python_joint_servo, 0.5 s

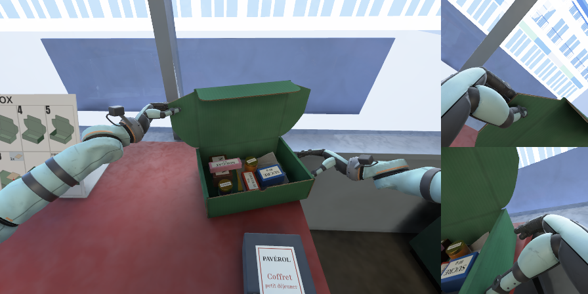R joints 86 69 -98 72 18 36 128, 668 -240 862, 1 90 -43, 100 -1 0, 81, tips 12 -11 103, 18 89 104, 3 89 106. L joints 62 56 -36 92 52 -14 115, 700 140 1033, 32 -95 1, -95 -32 -1, 0, tips 13 -32 103, 17 -42 104, 3 -42 105. Torso joints 157. Base. Head 2 24. Camera 216 2 1280, 79 3 -62, 3 -100 -1
right.servo_j([1.497, 1.205, -1.717, 1.251, 0.313, 0.623, 2.227])
right.gripper.move(0.081)
right.move_thumb(0.012, -0.011, 0.103)
right.move_index(0.018, 0.089, 0.104)
right.move_middle(0.003, 0.089, 0.106)
left.servo_j([1.074, 0.975, -0.628, 1.598, 0.904, -0.242, 2.011])
left.gripper.move(0.000)
left.move_thumb(0.013, -0.032, 0.103)
left.move_index(0.017, -0.042, 0.104)
left.move_middle(0.003, -0.042, 0.105)
torso.move(0.157)
base.move(0.000, 0.000, 0.000)
head.move(0.034, 0.418)

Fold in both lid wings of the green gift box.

right.servo_j([1.468, 1.257, -1.670, 1.393, 0.367, 0.518, 2.194])
right.move_thumb(0.014, -0.010, 0.104)
right.move_index(0.018, 0.089, 0.105)
right.move_middle(0.004, 0.089, 0.105)
left.servo_j([1.397, 1.132, -1.158, 1.466, 1.058, 0.142, 1.969])
left.move_thumb(0.017, -0.061, 0.087)
left.move_index(0.015, -0.024, 0.094)
left.move_middle(0.005, -0.029, 0.098)
head.move(0.036, 0.419)
